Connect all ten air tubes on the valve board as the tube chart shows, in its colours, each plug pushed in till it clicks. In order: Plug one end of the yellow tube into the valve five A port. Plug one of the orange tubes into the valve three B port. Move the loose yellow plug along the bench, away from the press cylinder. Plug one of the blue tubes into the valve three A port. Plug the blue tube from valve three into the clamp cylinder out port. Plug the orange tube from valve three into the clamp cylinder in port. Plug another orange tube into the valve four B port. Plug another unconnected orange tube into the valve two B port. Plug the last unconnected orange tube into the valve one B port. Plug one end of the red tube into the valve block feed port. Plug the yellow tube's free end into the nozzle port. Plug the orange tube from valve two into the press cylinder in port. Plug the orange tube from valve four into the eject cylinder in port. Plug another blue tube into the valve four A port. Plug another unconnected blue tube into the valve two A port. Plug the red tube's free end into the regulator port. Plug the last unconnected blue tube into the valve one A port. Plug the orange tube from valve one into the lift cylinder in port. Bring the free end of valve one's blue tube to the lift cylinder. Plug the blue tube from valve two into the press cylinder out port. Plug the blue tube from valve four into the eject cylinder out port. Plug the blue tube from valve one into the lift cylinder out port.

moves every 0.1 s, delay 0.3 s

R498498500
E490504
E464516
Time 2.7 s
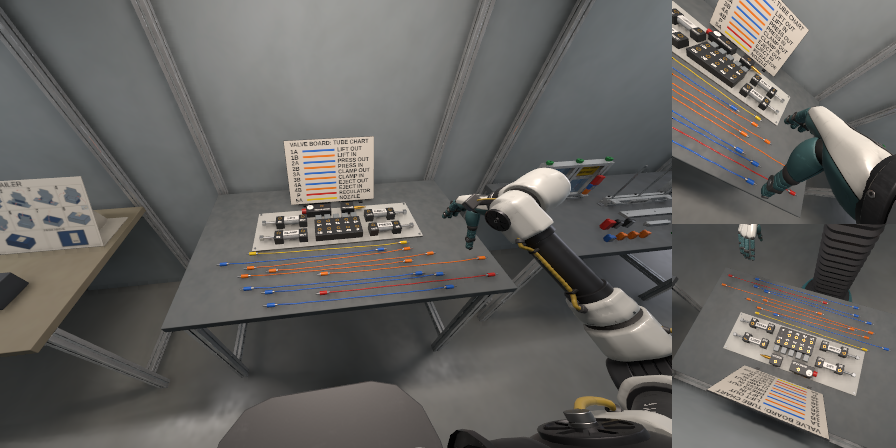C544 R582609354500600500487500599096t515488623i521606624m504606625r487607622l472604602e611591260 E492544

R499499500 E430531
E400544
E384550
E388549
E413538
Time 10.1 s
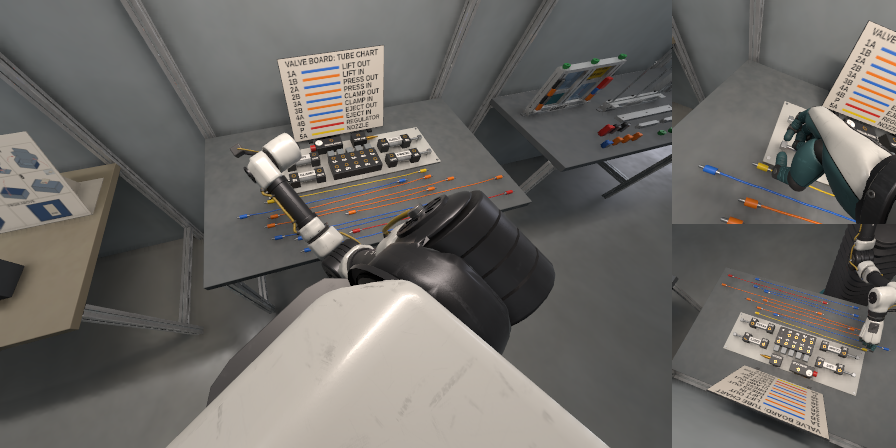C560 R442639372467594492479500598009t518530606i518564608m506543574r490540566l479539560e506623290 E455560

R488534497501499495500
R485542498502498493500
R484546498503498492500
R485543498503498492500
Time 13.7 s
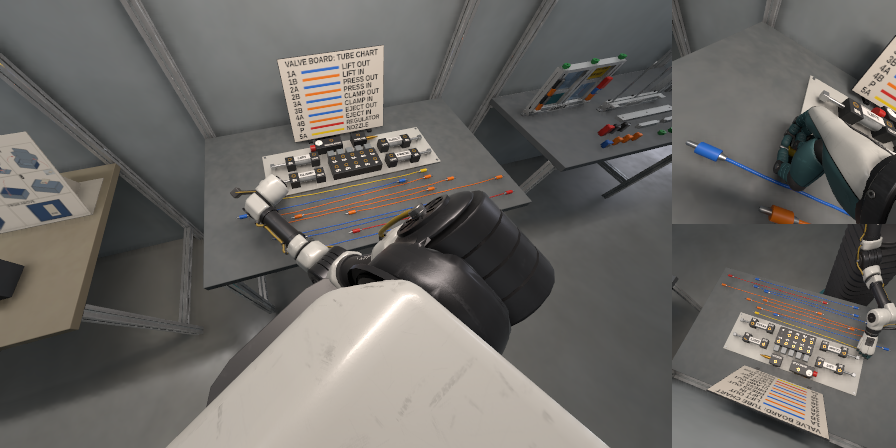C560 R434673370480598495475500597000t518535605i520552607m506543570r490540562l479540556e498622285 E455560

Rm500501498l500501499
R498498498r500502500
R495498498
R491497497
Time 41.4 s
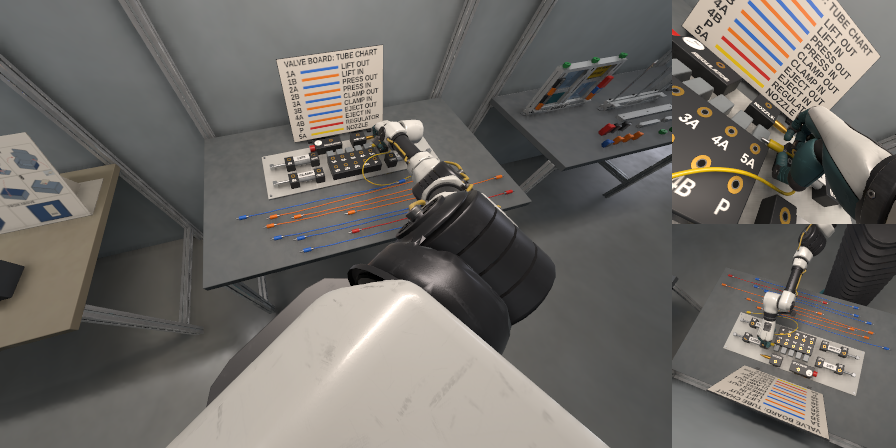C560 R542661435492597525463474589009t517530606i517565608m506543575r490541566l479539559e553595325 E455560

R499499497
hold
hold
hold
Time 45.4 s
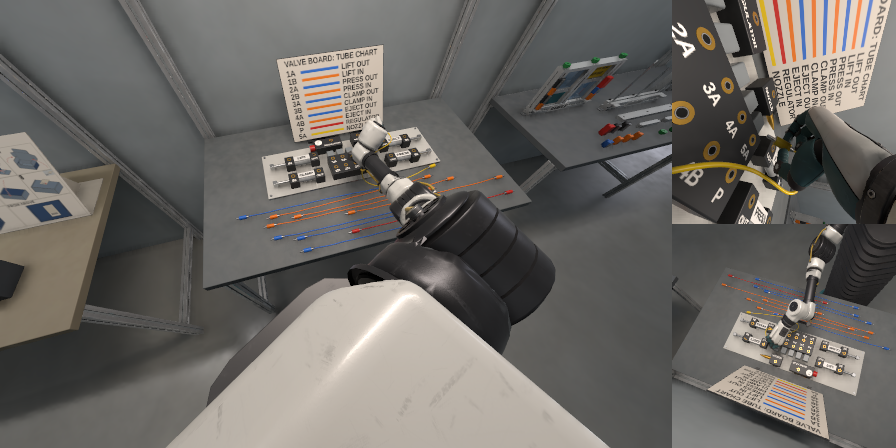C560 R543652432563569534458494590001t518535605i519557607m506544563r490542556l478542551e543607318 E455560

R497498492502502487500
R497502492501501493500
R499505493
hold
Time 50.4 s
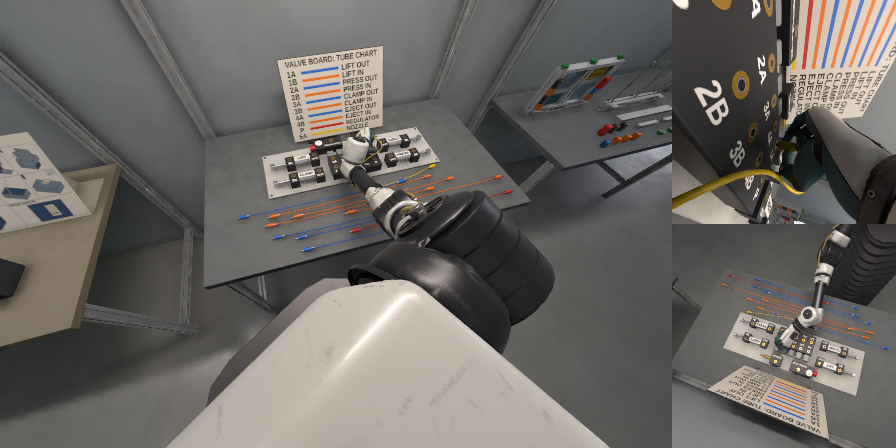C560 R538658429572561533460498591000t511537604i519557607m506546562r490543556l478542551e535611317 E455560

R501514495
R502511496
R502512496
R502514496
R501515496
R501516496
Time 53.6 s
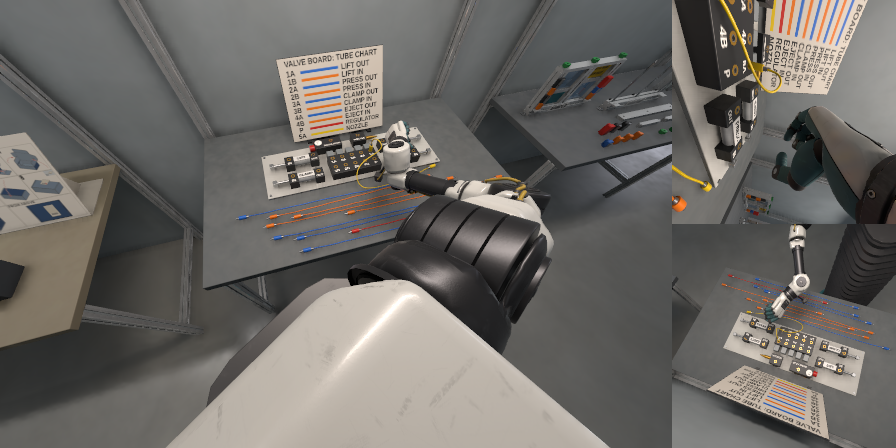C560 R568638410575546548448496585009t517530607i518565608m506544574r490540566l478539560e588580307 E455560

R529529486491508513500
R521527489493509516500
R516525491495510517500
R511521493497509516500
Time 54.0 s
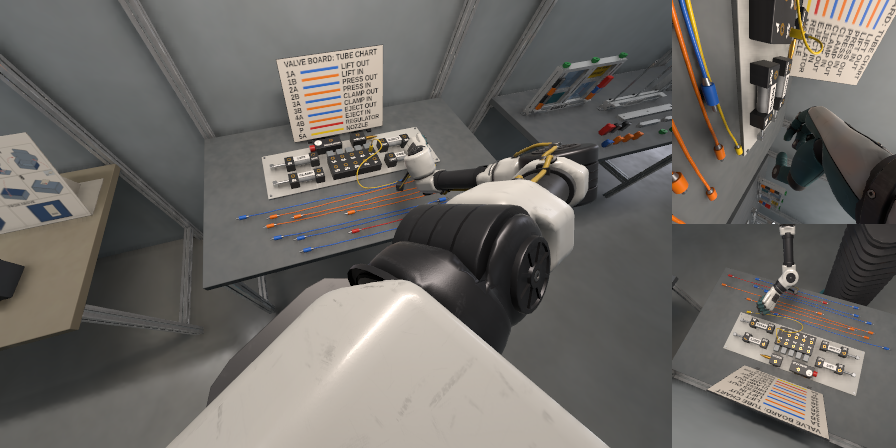C560 R584649404575556537452508587009t517530607i518565608m506544574r490540566l478539560e591570310 E455560

R507518495499508514500
R504513497500507511500
R502510498500505508500
R501505498500503505500
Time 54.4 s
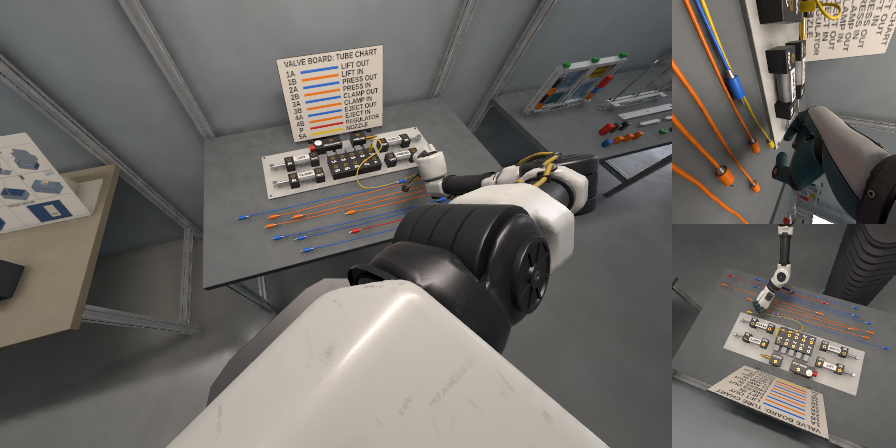C560 R590660400564573524462503592009t517530607i518565608m506544574r490540566l478539560e591576306 E455560

hold
hold
hold
hold
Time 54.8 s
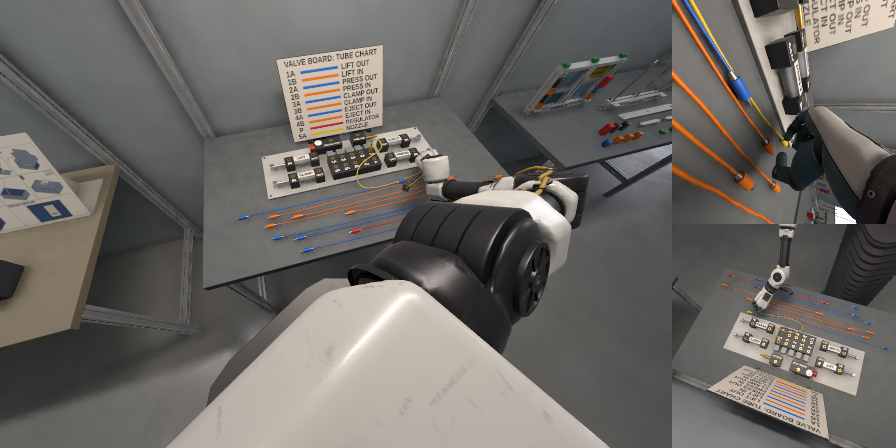C560 R591665400558579520467500595009t517530607i518565608m506544574r490540566l478539560e591579304 E455560

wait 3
R497494499500498496500
R497490499500497492500
R496485499501496487500
R496483498501496484500
R495481498502497481500
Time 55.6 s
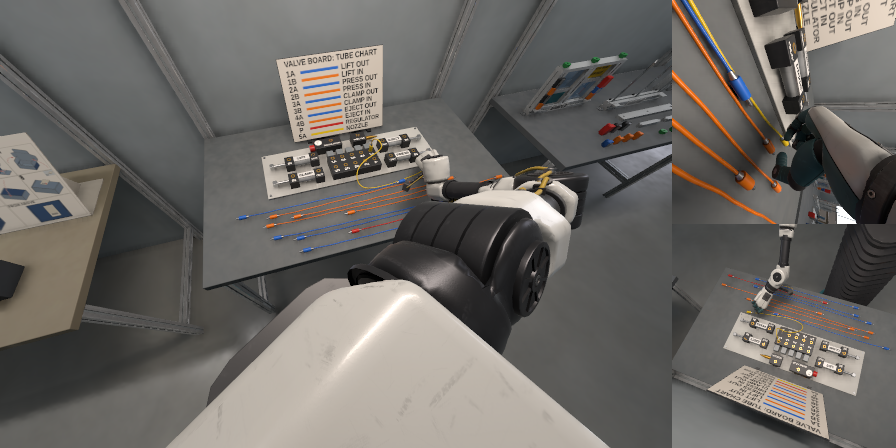C560 R590664400560577521466501594009t517530607i518565608m506544574r490540566l478539560e591578304 E455560

R495480498503499480500
R495479498505501479500
R495478498506503480500
R493476498507505481500
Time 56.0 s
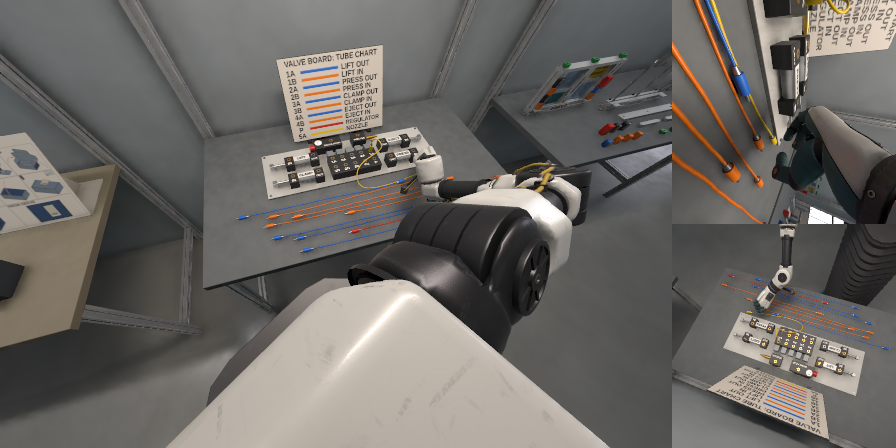C560 R590657399574562525463507592009t517530607i518565608m506544574r490540566l478539560e591580304 E455560

R490474499507507483500
R484471501508511491500
R478470504508514500500
R474475506506513509500
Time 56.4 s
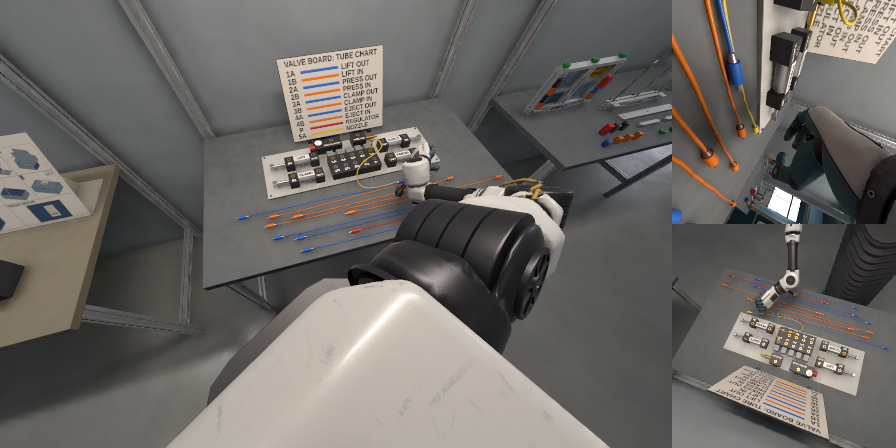C560 R589648399588539526469508595009t517530607i518565608m506544574r490540566l478539560e586590301 E455560

R474483507503511514500
R475490508501509518500
R476494508500507519500
R478496507499506520500
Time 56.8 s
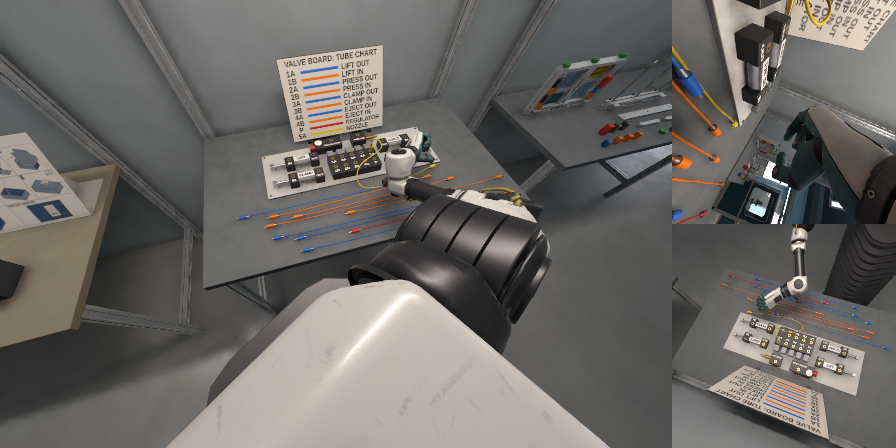C560 R581639400591539514485500599009t517530607i518565608m506544574r490540566l478539560e580595305 E455560

R478497507498505520500
R478497508498505520500
R477498508497504520500
R476498508498502519500
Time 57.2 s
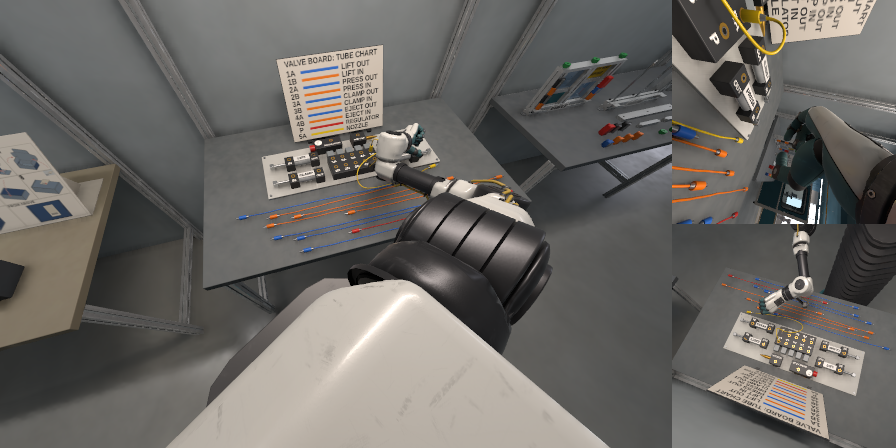C560 R572638403579562505495497600009t517530607i518565608m506544574r490540566l478539560e578593310 E455560

R477498508498501517500
R480499506499500514500
R484498505500499510500
R491498502501499506500
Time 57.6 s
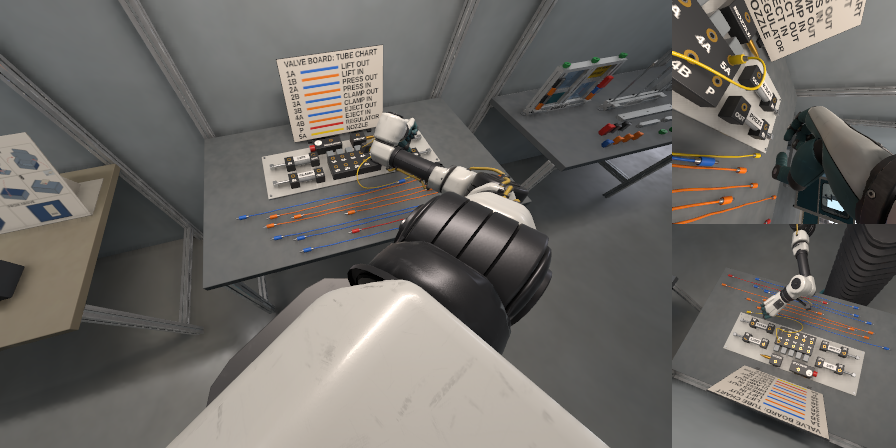C560 R562639406560580500500500600009t517530607i518565608m506544574r490540566l478539560e576591314 E455560

R496498501
hold
hold
hold
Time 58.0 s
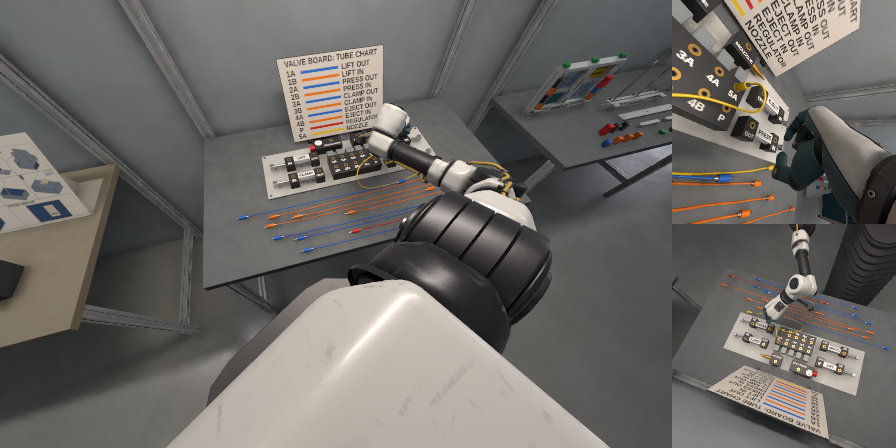C560 R557639408550587500499500600009t517530607i518565608m506544574r490540566l478539560e576589315 E455560

hold
hold
R500499499
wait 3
R504501497500499499500
R510503496
R516504494500498499500
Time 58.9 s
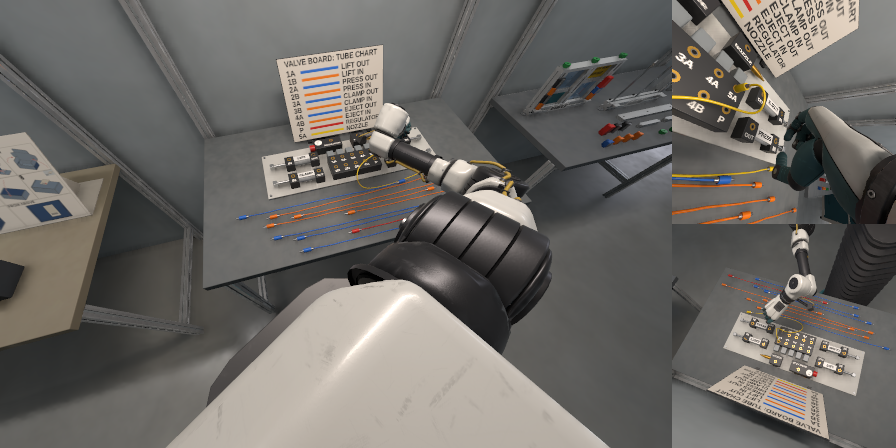C560 R557639408550587500499500600009t517530607i518565608m506544574r490540566l478539560e576589315 E455560

R519504494501497499500
R519505493501496498500
R519506493501497498500
R518505494500497498500
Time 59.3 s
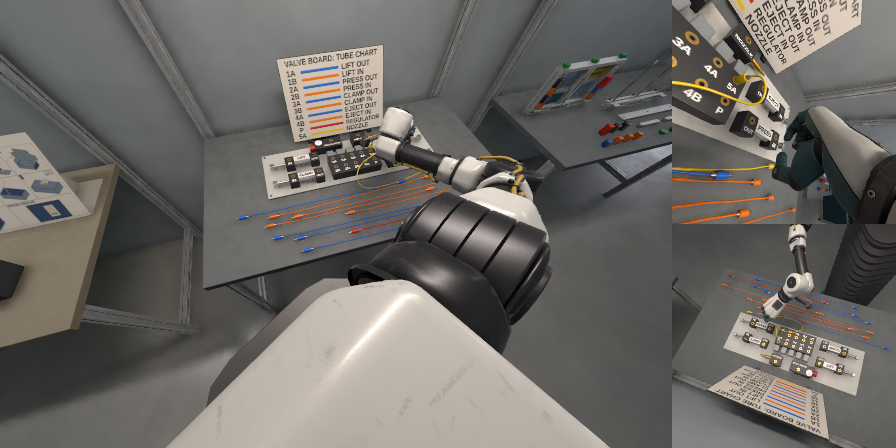C560 R563641407551586502497500600009t517530607i518565608m506544574r490540566l478539560e582581314 E455560

R513503495e502446519
R505501497499498500500e497460517
hold
hold
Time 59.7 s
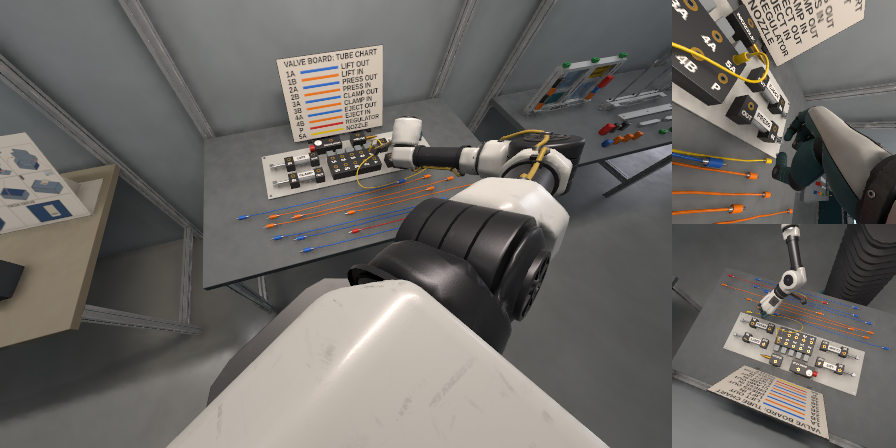C560 R569644405553584505492499600009t517530607i518565608m506544574r490540566l478539560e586564318 E455560

hold
hold
hold
R509503500502498499500
R520510501503495498500
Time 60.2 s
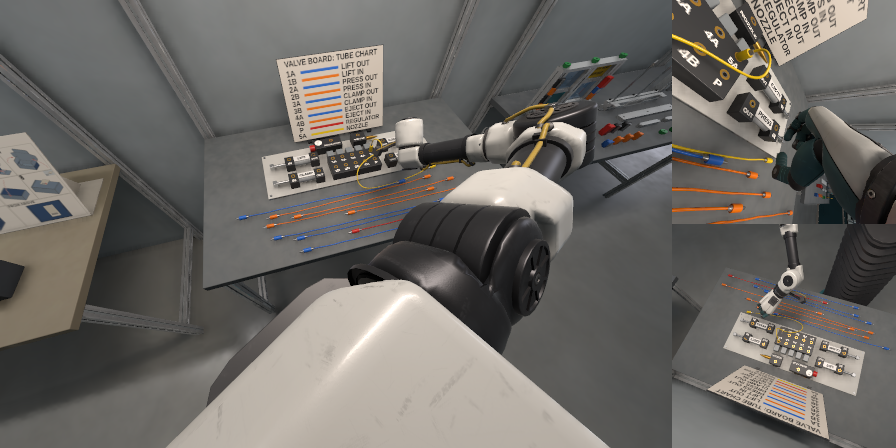C560 R569644405553585505492500600009t517530607i518565608m506544574r490540566l478539560e586560320 E455560

R533521498503492497500
R538528494502490496500
R537533487501489495500
R531533483500490494500
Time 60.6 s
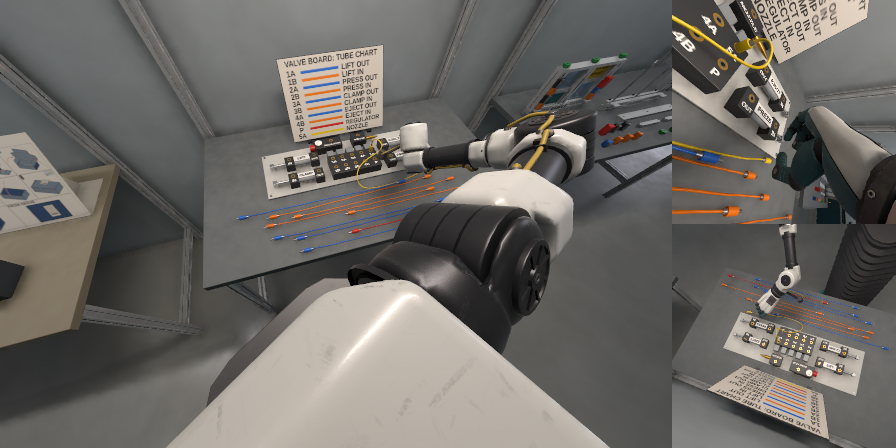C560 R576649406554584510486497599009t517530607i518565608m506544574r490540566l478539560e588564317 E455560

R522527483500492495500
R514520486499494496500
R506509491
hold
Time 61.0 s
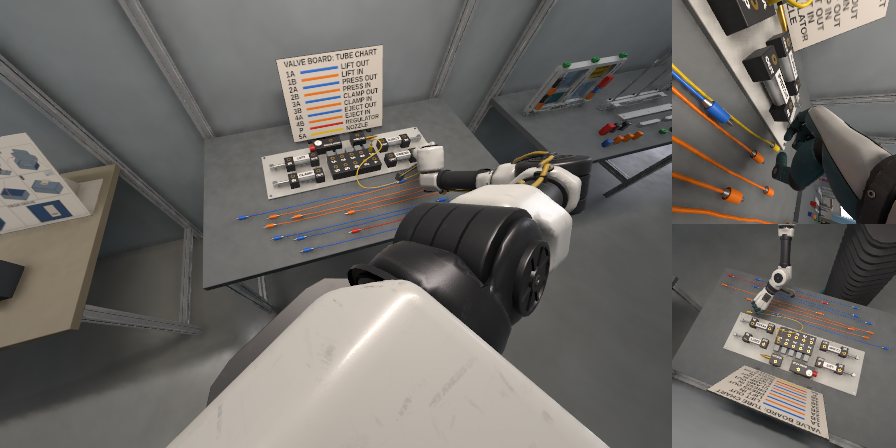C560 R589662401558580517473499596009t517530607i518565608m506544574r490540566l478539560e590577306 E455560

R499498499
R499498500
hold
hold
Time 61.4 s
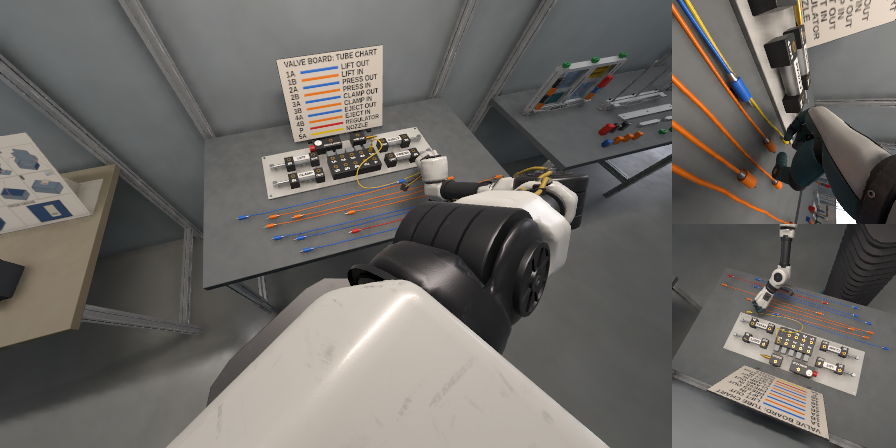C560 R591664399559579518470500596009t517530607i518565608m506544574r490540566l478539560e591579304 E455560

R499503499500499500500
R499509499
R499513499
R498513500
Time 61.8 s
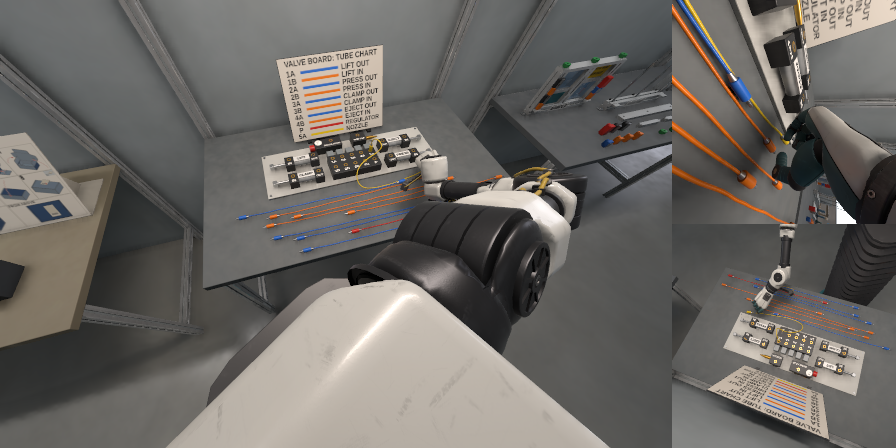C560 R591665399559579518470500595009t517530607i518565608m506544574r490540566l478539560e591580304 E455560

R498508500
hold
hold
R499498500
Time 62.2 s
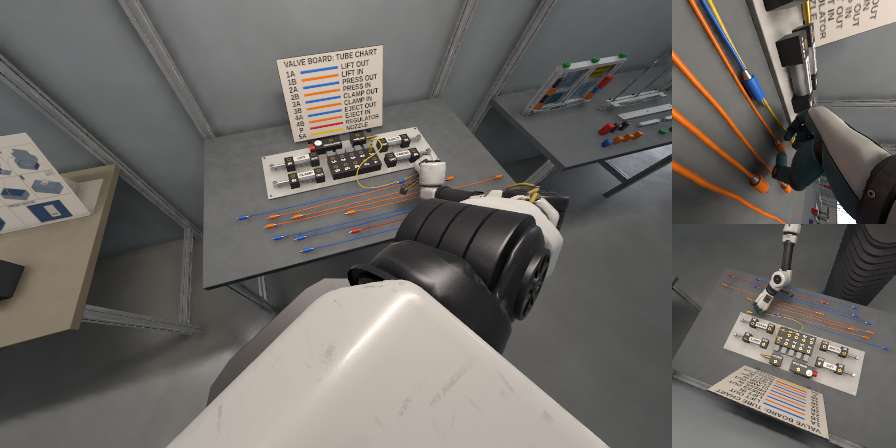C560 R591670399559579518470500595009t517530607i518565608m506544574r490540566l478539560e587589301 E455560

R498498502
R497499504
R497500505
R497502505
R498502503
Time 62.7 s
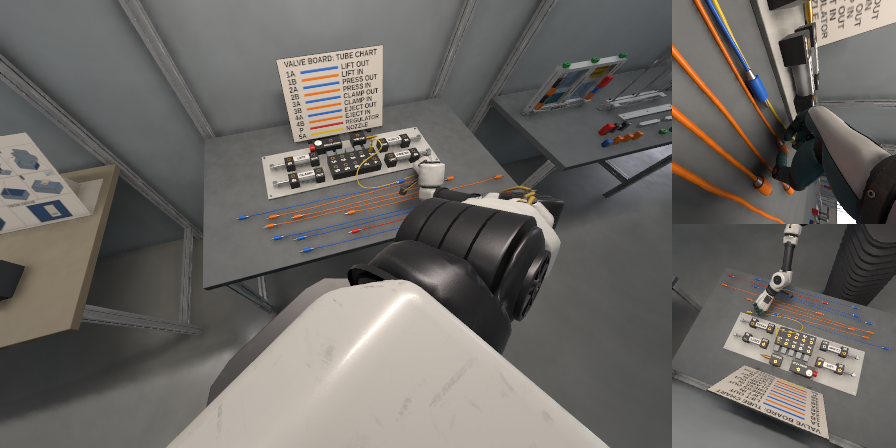C560 R590671400559579519470500595009t517530607i518565608m506544574r490540566l478539560e586590301 E455560

hold
hold
hold
hold
